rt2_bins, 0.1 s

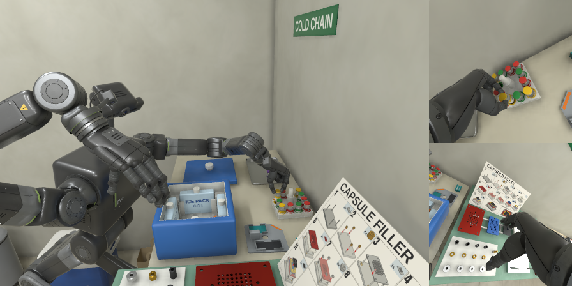R 378 -301 359, 0 0 -100, 100 0 0, 96, tips 15 -12 123, 21 106 124, 4 106 125, -13 107 122, -28 104 102. L 630 214 77, -2 -1 -100, -89 -46 2, 8, tips 16 -29 124, 16 -60 125, 7 -45 62, -10 -43 56, -22 -42 51. Base. Camera 661 -688 628, -27 89 -36, 96 27 -6

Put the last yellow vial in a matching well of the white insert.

0 128 128 128 128 128 128 0 128 128 128 128 128 128 128 128 128 128 128 128 128 128 128 128 128 128 128 128 128 255 128 128 128 128 128 128 128 128 128 128 128 128 128 128 128 128 128 128
